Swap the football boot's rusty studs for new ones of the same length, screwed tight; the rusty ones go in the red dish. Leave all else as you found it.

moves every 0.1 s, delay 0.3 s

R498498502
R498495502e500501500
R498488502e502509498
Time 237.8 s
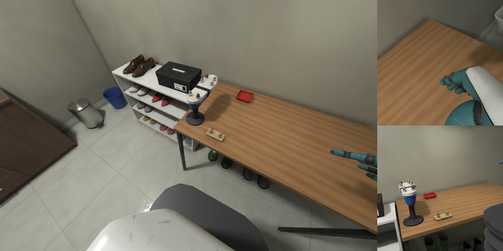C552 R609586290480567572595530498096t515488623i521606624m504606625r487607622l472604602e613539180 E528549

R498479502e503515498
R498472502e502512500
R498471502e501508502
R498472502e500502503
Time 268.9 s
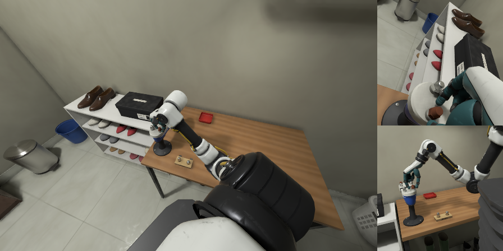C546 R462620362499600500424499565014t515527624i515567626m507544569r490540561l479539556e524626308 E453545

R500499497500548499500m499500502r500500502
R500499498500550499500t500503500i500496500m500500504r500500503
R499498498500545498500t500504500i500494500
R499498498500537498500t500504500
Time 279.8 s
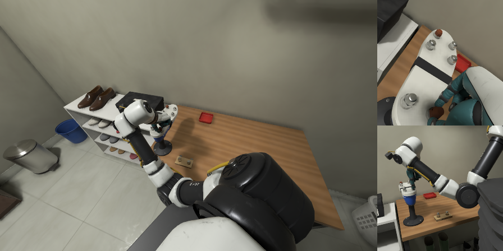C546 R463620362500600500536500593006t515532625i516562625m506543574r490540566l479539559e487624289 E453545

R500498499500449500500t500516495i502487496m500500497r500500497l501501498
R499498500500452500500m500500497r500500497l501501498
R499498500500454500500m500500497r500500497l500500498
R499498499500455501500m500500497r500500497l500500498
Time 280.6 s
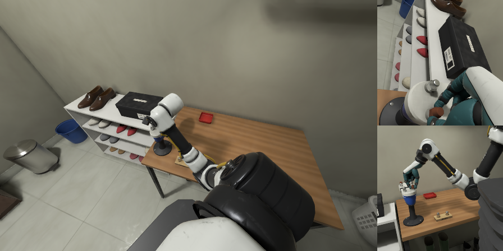C546 R462620362501600501425500566004t516532624i516559625m506544567r491540559l479540554e522626308 E453545

R499498499499449501500t500506498i501495498m500501500
R499498499499459502500t501499500i500499500m500500502r500499501l500499501
R499498499499488501500t500497500i499502500
R499498499500525500500t500495500i499504500
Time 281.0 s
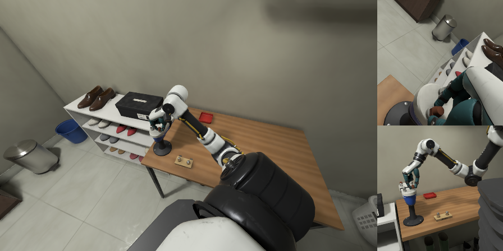C546 R462620362502600501400502506004t516534624i516561625m506544564r491541558l479541552e538615322 E453545

R500499498500548500500
R500498498500553501500t500497500m500500501
R500498498500551501500t499498500i500502500m500500504r500500503l500500502
R499498499501549500500m500500505
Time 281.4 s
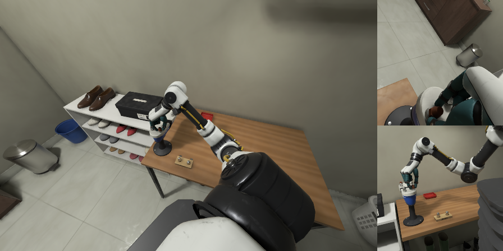C546 R462620362501600500401501487008t517530624i516563625m507544565r491540558l478540553e538612324 E453545

R499498499501546500500r500499503l500500504
R499499499500545499500m500501504r500500502
R500499499500545499500m500500502r500500502l500500503
R500499498500545499500m500500502
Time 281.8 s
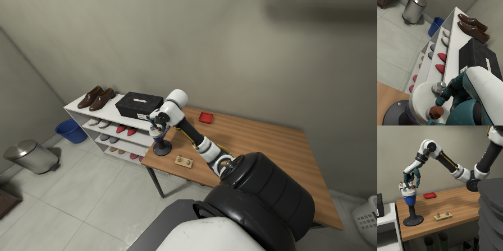C546 R462620362499600500415500553013t516527624i516566625m507543569r491540561l478540554e530623312 E453545

R500498498500549499500m500500502r499500502l500500502
R500498498500554498500t499501500i499500500r499501503l501499502
R499498498500550498500t499505500i499496500
R499498498500541499500i500496500
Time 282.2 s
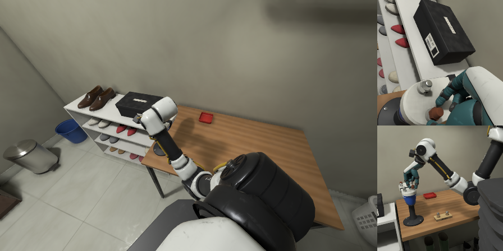C546 R462620362499600500462500592013t516527624i516566625m507544572r491539563l478540558e505629296 E453545

R499498498500527499500t500504500i500495500
R500498498500513499500t500501500i500499500
Rt501505499i501496499r500500499l500500499
Rt501510497i501491497m500500497r500500497l500500497
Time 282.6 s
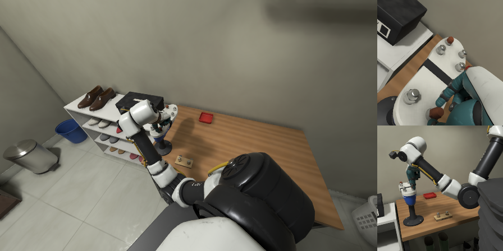C546 R463620362499600500526500596009t515530624i515564625m507544574r490540566l479539560e488625289 E453545

Rt502515495i502486495l501500497
R500499499500495500500m500500497r500500497
R500499499500475500500t501514496i502487496m500500497r500500497l501501497
R500498499500454500500m500500497
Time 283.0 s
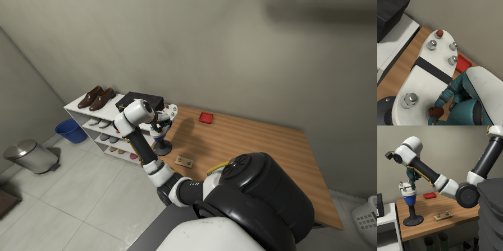C546 R462620362500600500537500593005t515533624i516561625m507544572r490540564l479539558e486624289 E453545

R500498499501446500500m500500497r500500497
R500498499501448500500m500500497r500501497l500500498
R500499500500452500500
R499499500500455500500m500500497r500501497l500500498
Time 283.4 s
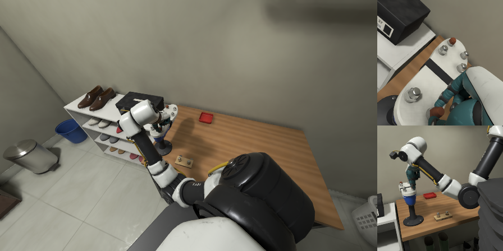C546 R463620362500600499507501600004t515533624i516560625m507544569r490540561l479540555e491626289 E453545

R499498499500456501500
R499499499499456501500t500515495m500500497r500501498l500501498
R499499499499455500500
R499499498499454500500
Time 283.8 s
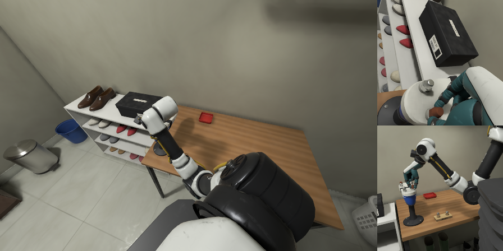C546 R462620362501600501443500582004t516532624i516559625m507544566r490541558l479540553e511629301 E453545

R499499498499450501500m499501499r499502499l500501499
R499499499499447501500t500511497i502491497m500501500r500501500
R499498499499453501500t501503499i501497499m500500501
R499498499499467501500t501499500i500501500m500499501r500499500l500499501
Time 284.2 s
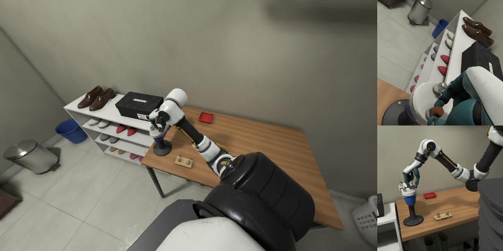C546 R462620362501600501403501526004t515533624i516560625m507544563r490542556l478541551e538616320 E453545

R499499499499501500500t500497500i499503500m500499500r500499500
R500499499500533500500t500496500i499504500
R501499499500549500500
R500498498500552501500i500502500m500500502r500499502l501500501
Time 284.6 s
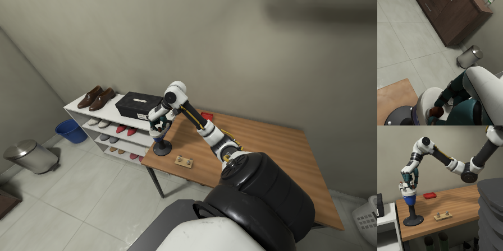C546 R462620361500600500404500473006t516532624i516561625m507545564r490542556l478541551e536611326 E453545

R499498499500550501500t500499500i500502500l501500503
R499498499501547500500t499499500m500499507r500499506l501499503
R499498500501546499500m500500505r500499504l501499506
R499499499500545499500
